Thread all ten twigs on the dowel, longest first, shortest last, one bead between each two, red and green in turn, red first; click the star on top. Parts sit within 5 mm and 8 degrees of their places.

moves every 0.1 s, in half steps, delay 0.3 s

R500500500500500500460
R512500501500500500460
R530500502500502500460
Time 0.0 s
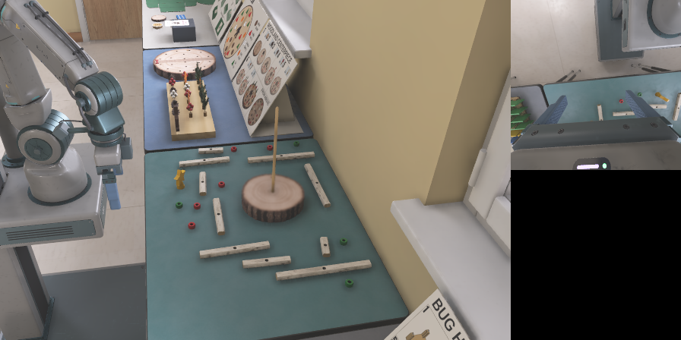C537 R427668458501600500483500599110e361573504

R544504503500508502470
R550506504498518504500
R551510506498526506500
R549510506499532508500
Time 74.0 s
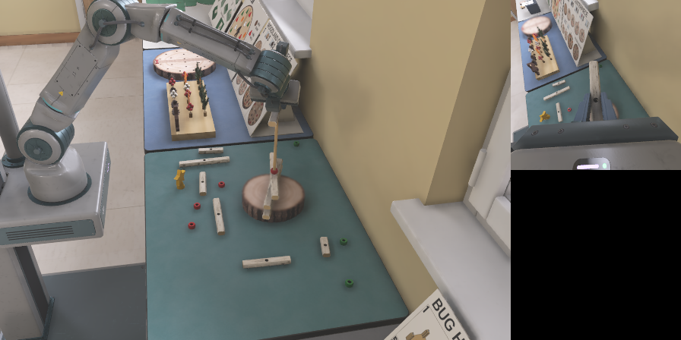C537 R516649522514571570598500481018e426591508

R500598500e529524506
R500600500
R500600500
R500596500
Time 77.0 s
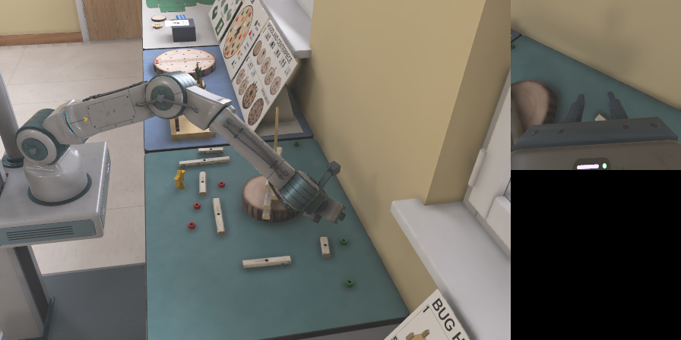C537 R555709485550571550571501429042e456630493

R506514496
R502504500
hold
hold
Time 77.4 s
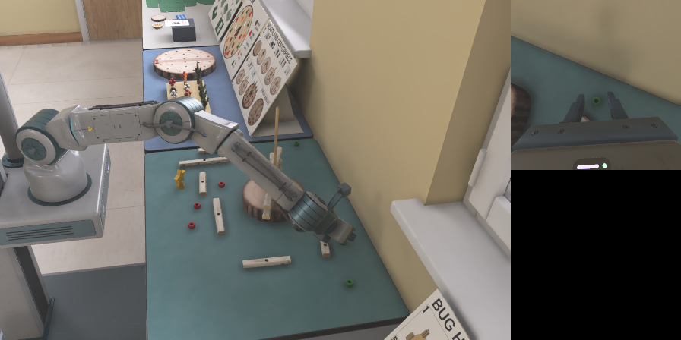C537 R561719479552571547567500426042e459642489

hold
hold
R502512504
R505524508
R505532510
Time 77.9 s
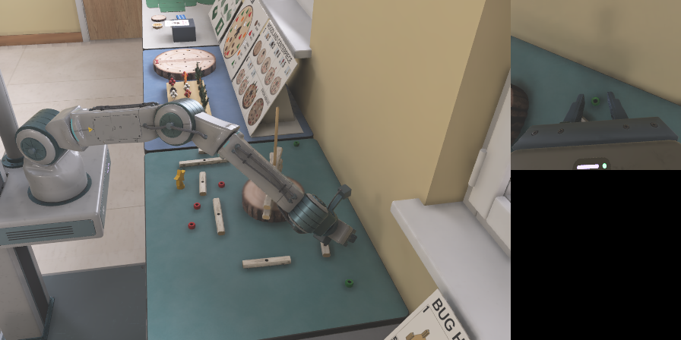C537 R562719479553571547567500426042e459643488

R503530508500502500492
R502522504
R502512502500500500500
R500504500
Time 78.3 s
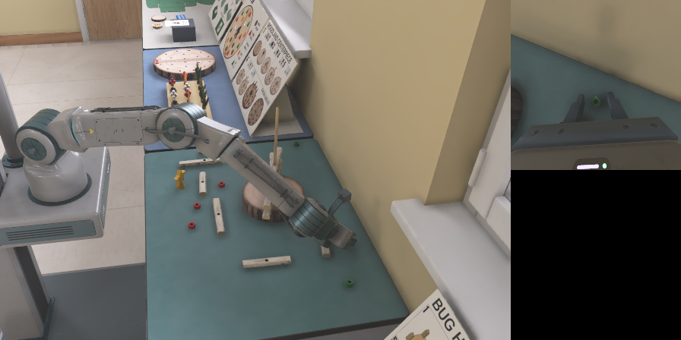C537 R563724481553571547567500426042e460645489

hold
hold
R500498500500500500478
hold
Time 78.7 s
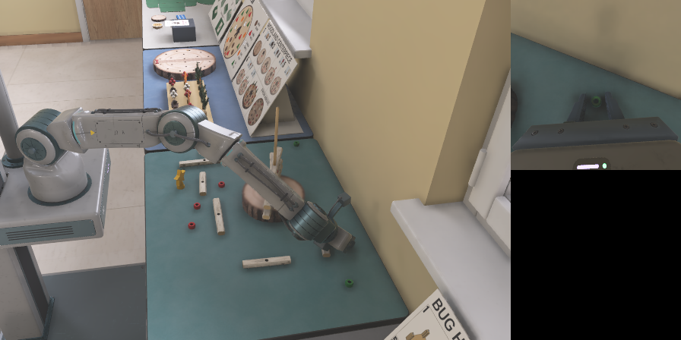C537 R563727481553571547567500426034e460647489

hold
R500500500
hold
R500500500500500500490
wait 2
R498482502
R492462507500498500500
R481440515500492500500
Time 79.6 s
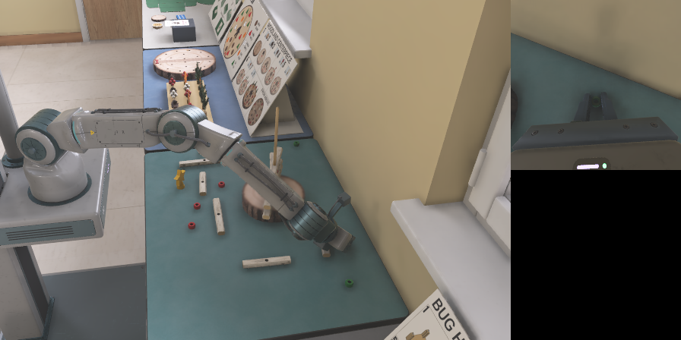C537 R563726481553571547567500425019e460647489

R470426524500486500500
R458416533500480502500e480430524
R453412538500476502500
R451412542500476502500
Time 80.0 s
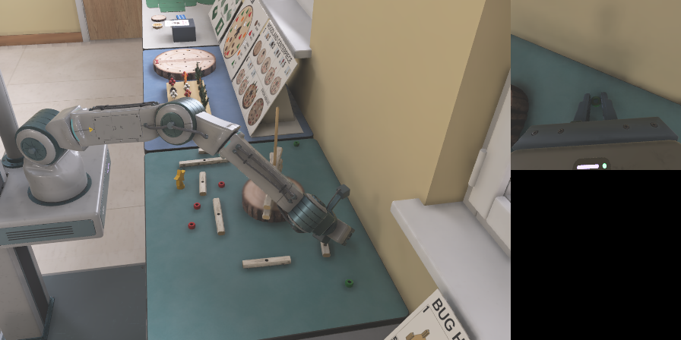C537 R561719482552571548568500427019e459641490

R449412540500476502500
R447412542500476500500
R447412544500476500500
R449410542500476502500
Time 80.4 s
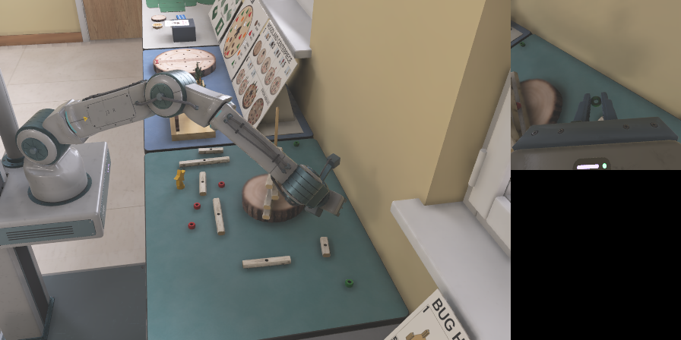C537 R552701490544571555579500438019e454626494

R451410542500474502500
R451412542500474502500
R451412542502476500500
R451412542502476500500e467460521
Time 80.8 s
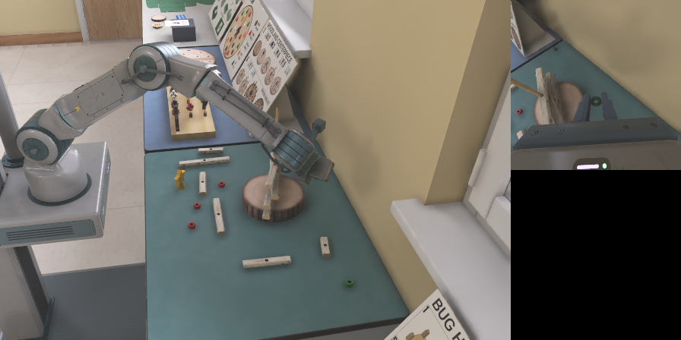C537 R541682499534571562588499452019e446612498

R449412544500476502500
R449414548500478502500
R451420546500482500500
R455436544
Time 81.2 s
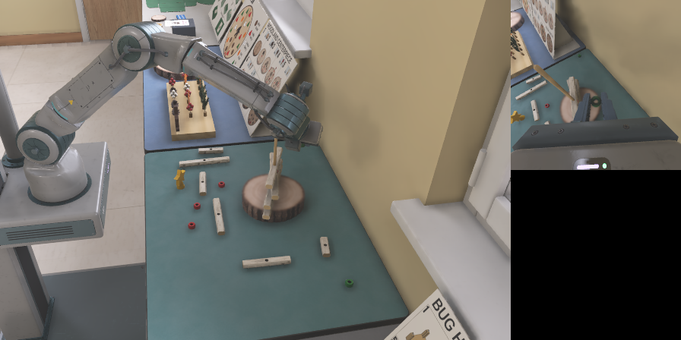C537 R531664507523571567595499468019e438602502

R461454539
R474478530
R485498519
R495510512
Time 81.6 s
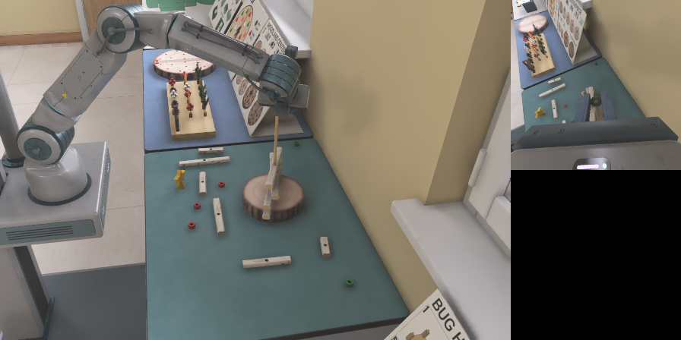C537 R520647517514571569598500480019e430594506

R498508506500498500500
hold
hold
hold
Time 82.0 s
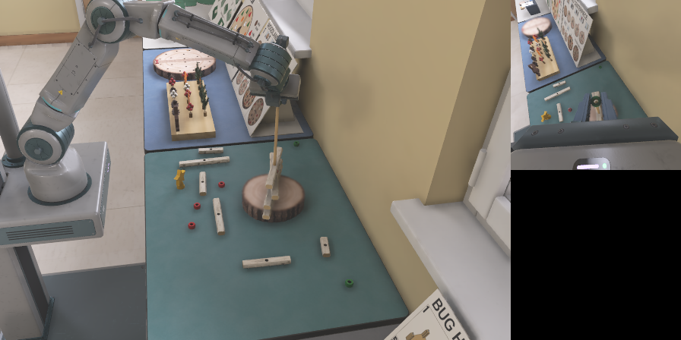C537 R516645522514571569598500480019e425590508

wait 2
R500508500
R498516500
R500522500
R500526500
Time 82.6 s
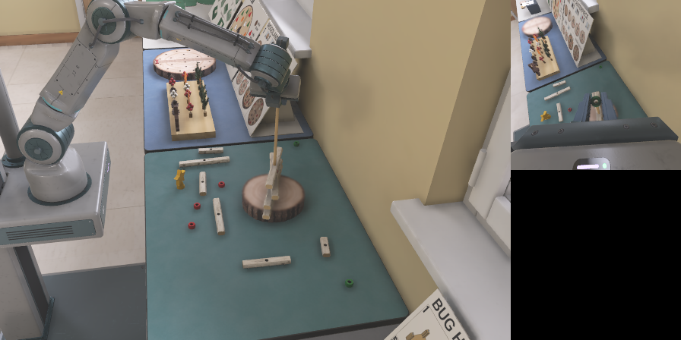C537 R516646522514571569598500481019e426591508

R500544500
R500564500
R500586500
R500602500
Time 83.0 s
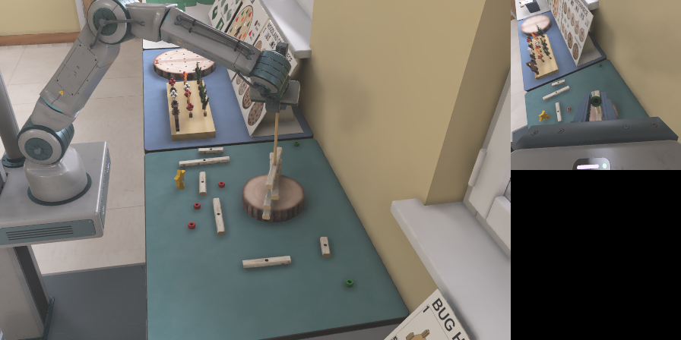C537 R516650522514571569598500481019e426591509

R500610500
R500610500
R500598500e534534501
R500580500e530530502
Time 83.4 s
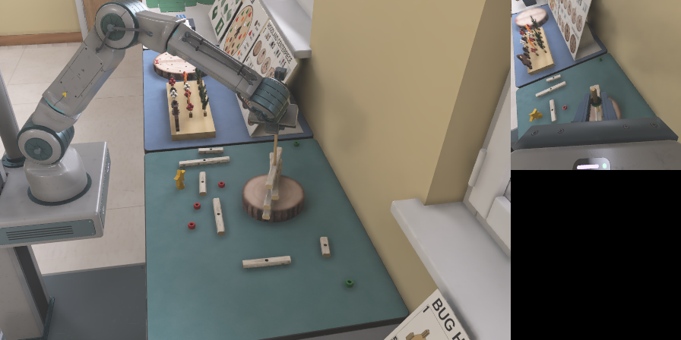C537 R516667522514571569598500481019e430594508

R500552500500500500500e520520500
R500528498500500500513
R500512500
R500504500
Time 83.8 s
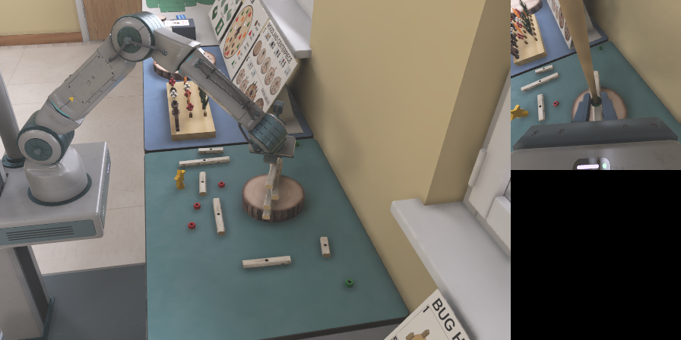C537 R516688522514571569598500481019e438601508

hold
hold
hold
R491490487500500500510
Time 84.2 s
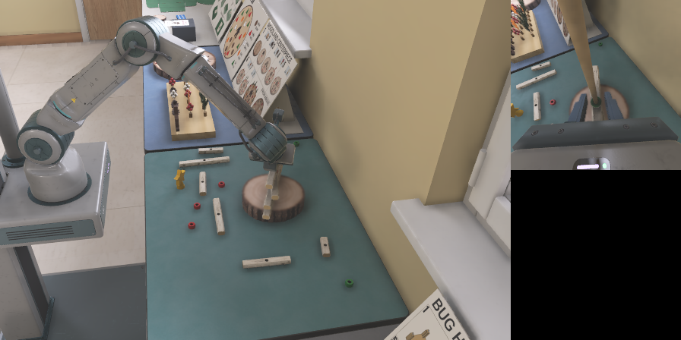C537 R516692522513571569598500481032e439603508

R482480475500496500500
R468476470500490500500
R458478475500482500500
R448480482498472500500
R441482488496466500500
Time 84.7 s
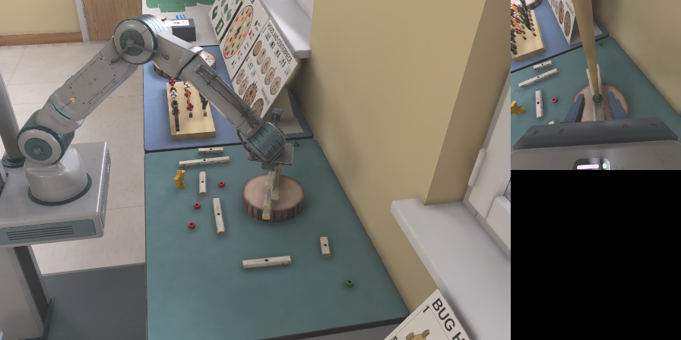C537 R515690519513571569598500482042e438601507

R438486497494464500500
R436486503492462501500
R434490509492462501500
R437492513492462499500
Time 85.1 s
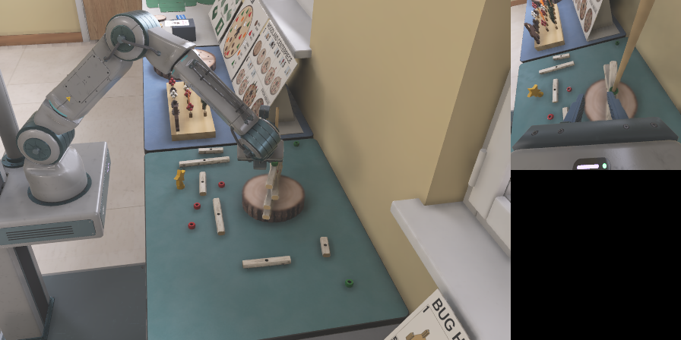C537 R504686515501572569600499500042e435598505

R437494517490462499500
R439494521490464497500
R440496527492464497500
R442498528494464496500
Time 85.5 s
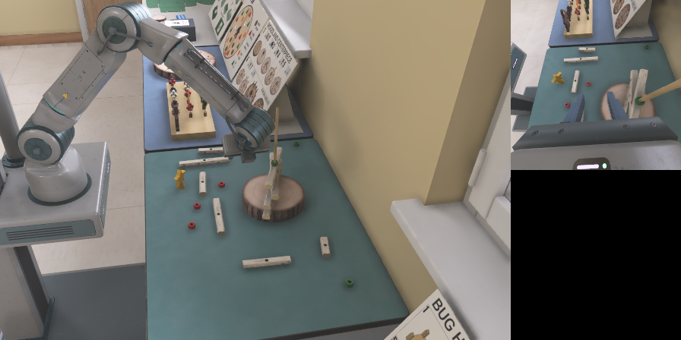C537 R491684517483576563596499527042e430594507

R444502534494462498500
R449506538494462498500
R453508542496462498500
R457510545500462500500
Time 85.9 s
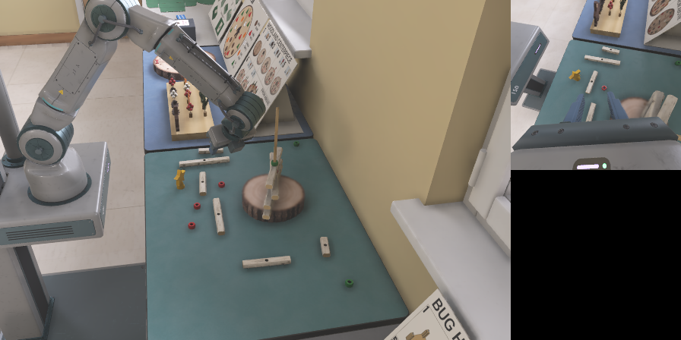C537 R478683522470580552586499551042e423589512

R464514549502462502500
R470520552502464504500
R478524554502464504500
R484526553502464506500
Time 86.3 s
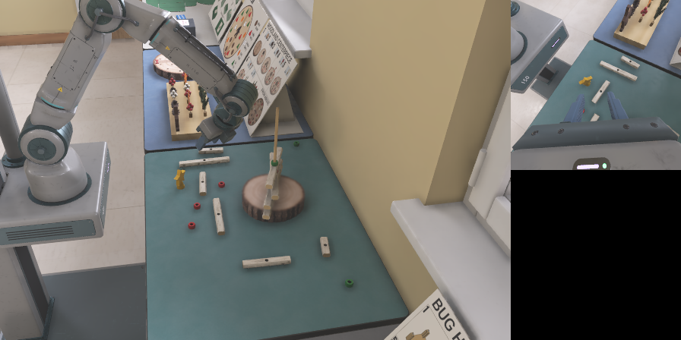C537 R468685531458582540569500573042e420587516

R490528551503464508500
R494530551505464508500
R498534550505464508500
R502538548503464510500e540546545
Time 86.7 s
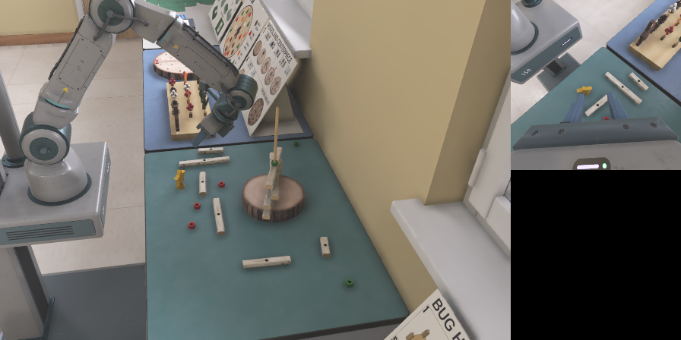C537 R462690542447580528547500588042e423590522

R505540546501464510500
R505542544501464510500
R505544540501464508500
R507548538500464506500
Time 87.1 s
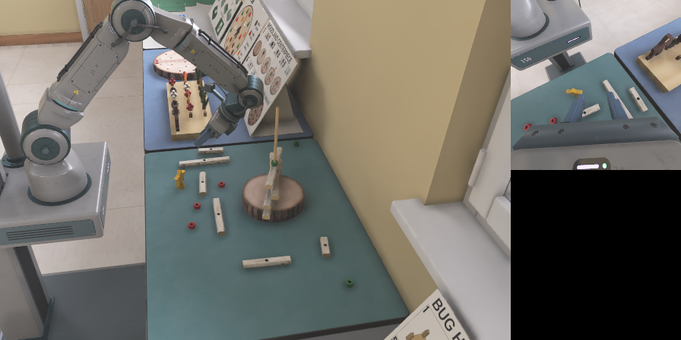C537 R462697552436576514522500598042e431598530

R505550534500466504500
R504550528500470502500
R500550520500480500500
R497548514500490500500
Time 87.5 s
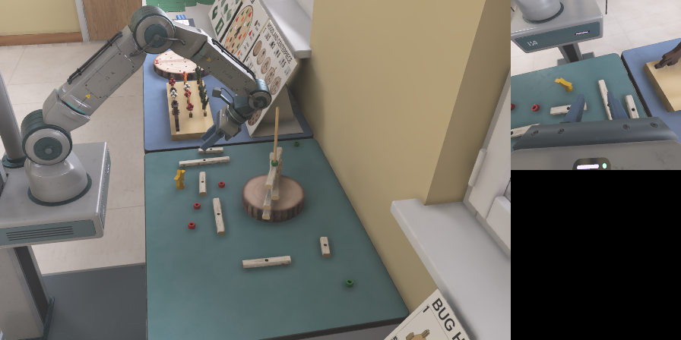C537 R463706561430571496495500600042e439609539

R498534506
R500518502
hold
hold
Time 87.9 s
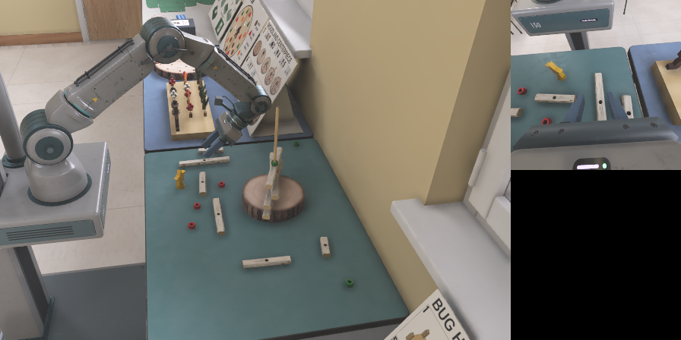C537 R463717566431570485479500598042e443618546

hold
hold
R500500500500498500500
hold
hold
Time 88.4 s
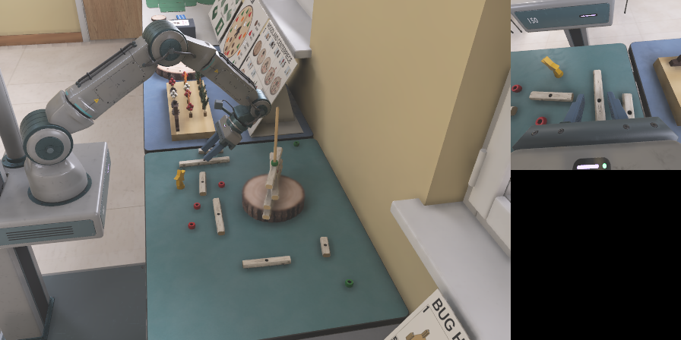C537 R463719566431571485479500598042e443620546

R494512502
R490524505500502500500
R490532505
R494532502500502500493
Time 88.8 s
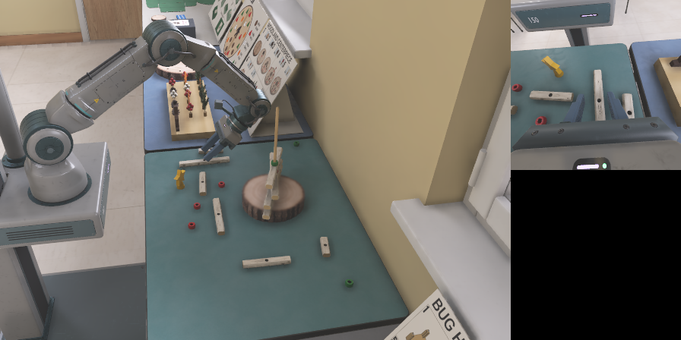C537 R463719566431571484478500598042e443620547

R496524502
R500512502
R500502500
hold
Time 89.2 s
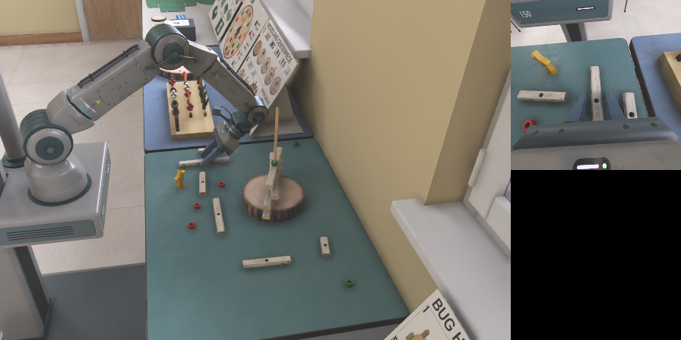C537 R461726567430570485479500598035e445623548

R500500498500500500477
hold
R500500500
hold
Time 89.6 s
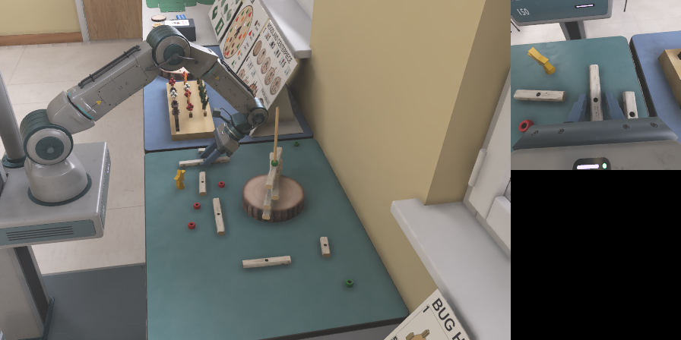C537 R461727567431570485479500598021e445623548

R500500500502500500493
hold
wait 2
R500482498
R502462496500498498500
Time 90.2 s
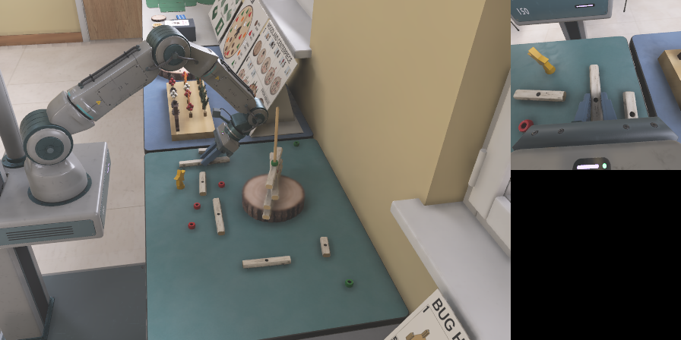C537 R461726567430570486479499598018e445623548

R507442485500490498500
R512434477498480500500
R519426464498472502500
R523424454498466502500
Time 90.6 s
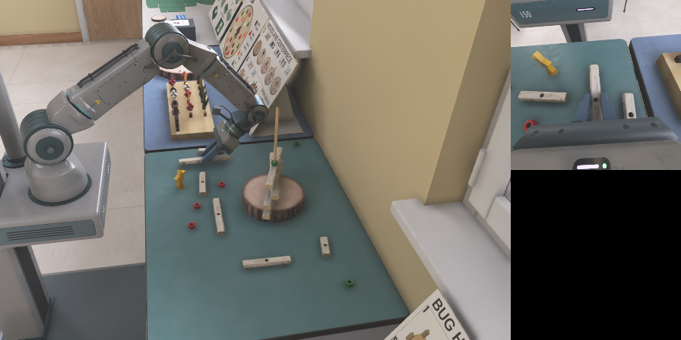C537 R461723567431571486479500598018e444621547

R528424446500464500500
R534426441500464500500
R538426441498462502500
R540428441498462502500
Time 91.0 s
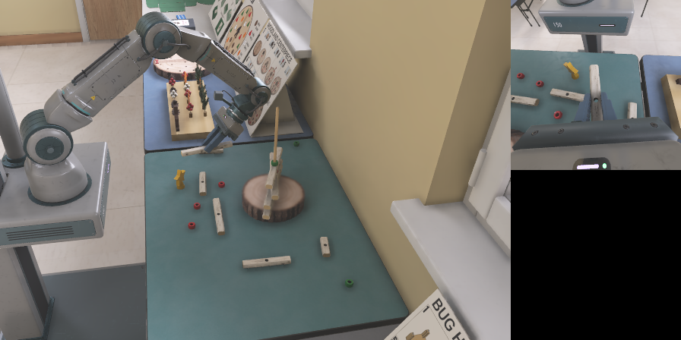C537 R465708560435571473461500592018e440613545

R542430443498462500500
R544430443500462500500
R546430444500462500500
R550430448498462500500
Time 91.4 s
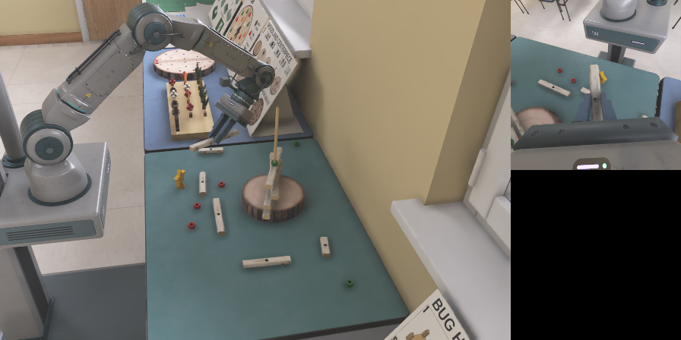C537 R472692548444571456438500578018e436607541

R553430452498464500500
R553430456500464500500
R555428458500462500500
R557428462500462500500
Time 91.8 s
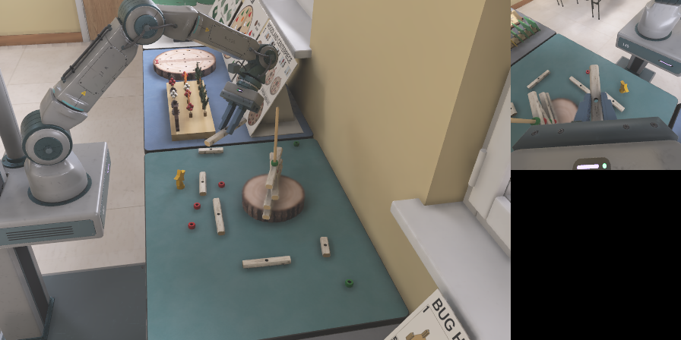C537 R482678536459571443419500558018e432601537

R562428467498462500500
R562428471498464498500
R560432475500464498500
R559440480500468500500
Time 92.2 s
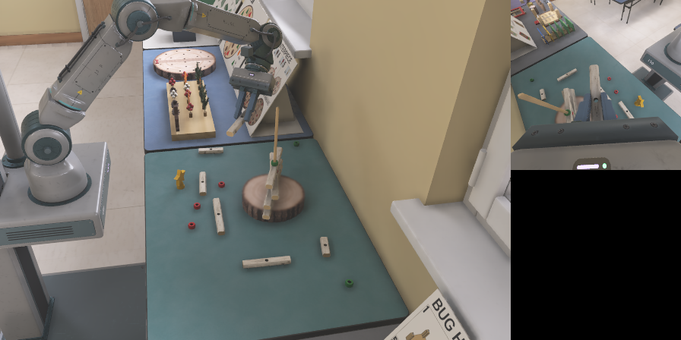C537 R494662527476571434406499534018e430598534

R557452484500476500500
R551466488500486500500
R535488491500492500500
R521508492
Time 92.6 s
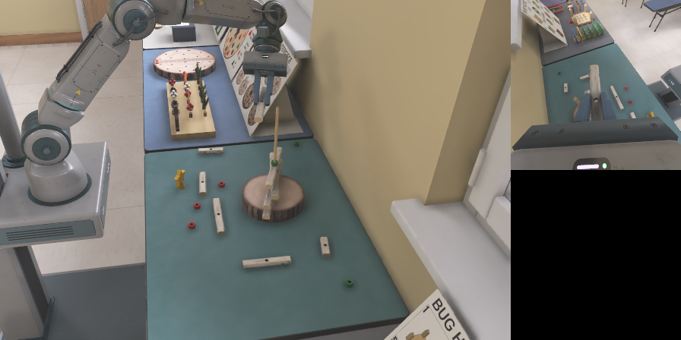C537 R507648522493571430400500509018e429597531

R510514493
R502510496
hold
hold
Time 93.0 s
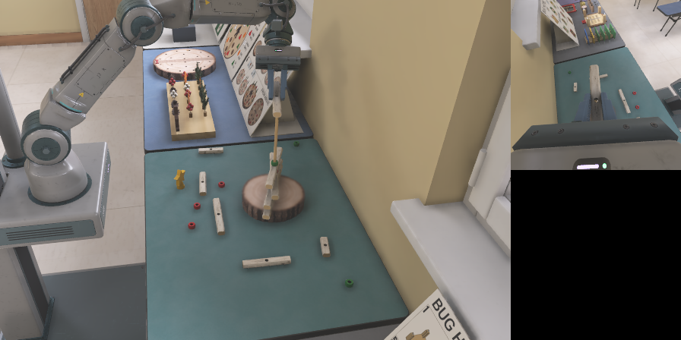C537 R515645520498571430400500502018e433600531

hold
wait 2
R500508498
R502514498
R502520498
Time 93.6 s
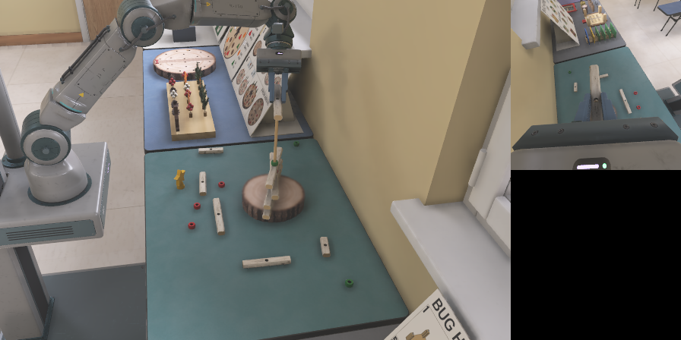C537 R515646519498571430400500502018e433600531

R500524500
R500540500
R500558500
R500580500
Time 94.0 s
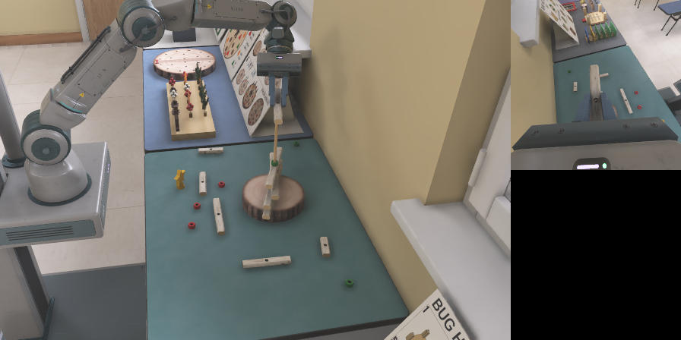C537 R516649519498571430400500502018e434601531

R500594500
R500604502
R502604502
R500592500
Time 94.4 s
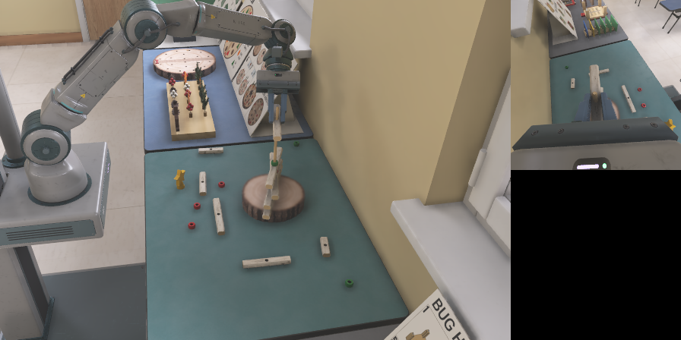C537 R516663519498571429400500502018e435602531

R500576500
R500550500
R500528500500500498514
hold
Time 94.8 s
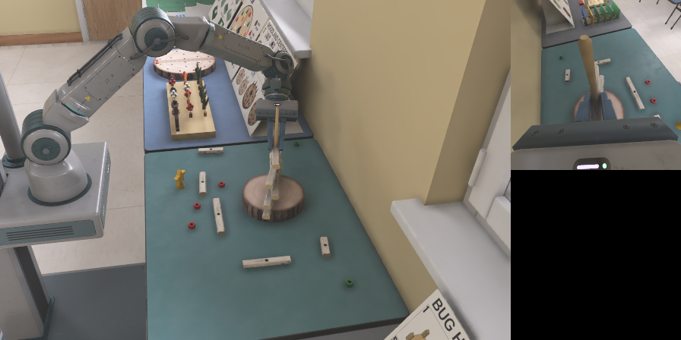C537 R516684519498571429400499502018e440607533

hold
hold
R500500500
hold
